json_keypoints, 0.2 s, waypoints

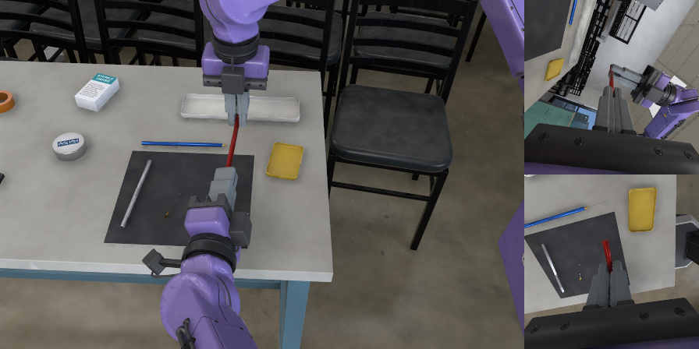R 528 -330 158, 0 0 -100, -100 0 0, 6. L 529 -197 150, 0 -100 0, 24 0 97, 2. Camera 434 296 693, 6 -68 -73, -100 -10 1
{"right": {"points": [528.0, -330.0, 278.3, 541.1, -329.5, 158.2, 514.7, -329.5, 158.3]}, "left": {"points": [528.7, -77.4, 150.5, 531.2, -197.5, 160.8, 525.9, -197.4, 139.7]}}

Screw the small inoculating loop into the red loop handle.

{"right": {"points": [527.7, -330.1, 278.6, 537.6, -329.6, 158.6, 517.6, -329.5, 158.6]}, "left": {"points": [528.1, -76.9, 150.4, 530.7, -196.9, 160.8, 525.3, -196.9, 139.3]}}
